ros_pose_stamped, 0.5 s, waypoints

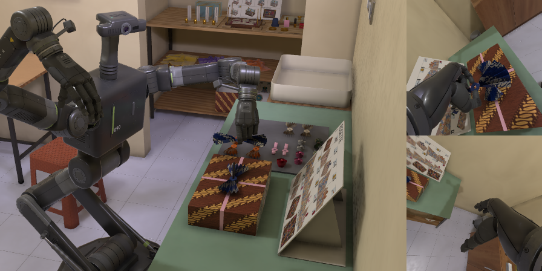R 353 -485 482, 0 0 -100, 100 0 0, 96, tips 15 -12 123, 21 106 124, 4 106 125, -13 107 122, -28 104 102. L 536 59 196, 0 0 -100, -41 91 1, 11, tips 17 -28 106, 18 -63 107, 7 -44 68, -10 -41 60, -21 -40 54. Base. Camera 1149 -1321 977, -43 78 -45, 87 49 1
right_pose: {position: {x: 0.3532, y: -0.4845, z: 0.4819}, orientation: {x: 0.707, y: 0.707, z: -0.001, w: 0.001}}
right_gripper: {position: 0.0960}
right_thumb: {thumb_x: 0.0149, thumb_y: -0.0120, thumb_z: 0.1231}
right_index: {index_x: 0.0211, index_y: 0.1056, index_z: 0.1242}
right_middle: {middle_x: 0.0039, middle_y: 0.1063, middle_z: 0.1253}
right_ring: {ring_x: -0.0125, ring_y: 0.1067, ring_z: 0.1216}
right_little: {little_x: -0.0282, little_y: 0.1043, little_z: 0.1022}
left_pose: {position: {x: 0.5356, y: 0.0594, z: 0.1964}, orientation: {x: 0.208, y: -0.978, z: -0.003, w: 0.002}}
left_gripper: {position: 0.0106}
left_thumb: {thumb_x: 0.0169, thumb_y: -0.0282, thumb_z: 0.1064}
left_index: {index_x: 0.0180, index_y: -0.0632, index_z: 0.1074}
left_middle: {middle_x: 0.0066, middle_y: -0.0443, middle_z: 0.0678}
left_ring: {ring_x: -0.0103, ring_y: -0.0413, ring_z: 0.0600}
left_little: {little_x: -0.0213, little_y: -0.0405, little_z: 0.0543}
base: {forward: 0.0000, left: 0.0000, turn_left: 0.000}

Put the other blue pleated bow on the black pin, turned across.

right_pose: {position: {x: 0.3534, y: -0.4848, z: 0.4814}, orientation: {x: 0.707, y: 0.707, z: -0.001, w: 0.000}}
left_pose: {position: {x: 0.5462, y: 0.0005, z: 0.1735}, orientation: {x: 0.128, y: -0.992, z: -0.001, w: 0.004}}
left_gripper: {position: 0.0000}
left_thumb: {thumb_x: 0.0170, thumb_y: -0.0312, thumb_z: 0.1054}
left_index: {index_x: 0.0180, index_y: -0.0593, index_z: 0.1063}
left_middle: {middle_x: 0.0066, middle_y: -0.0443, middle_z: 0.0646}
left_ring: {ring_x: -0.0102, ring_y: -0.0430, ring_z: 0.0565}
left_little: {little_x: -0.0217, little_y: -0.0418, little_z: 0.0512}
base: {forward: -0.0001, left: 0.0001, turn_left: 0.000}
